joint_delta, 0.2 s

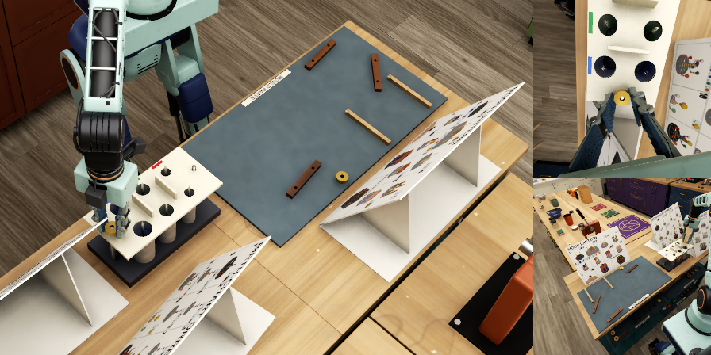R joints 43 45 6 69 -4 66 -157, 501 -389 143, 0 0 -100, 86 50 0, 27. Torso joints 406. Base. Camera 1296 -801 1539, -41 42 -81, 62 78 9

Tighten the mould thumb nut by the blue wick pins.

R483499471500522499631494 B500500500
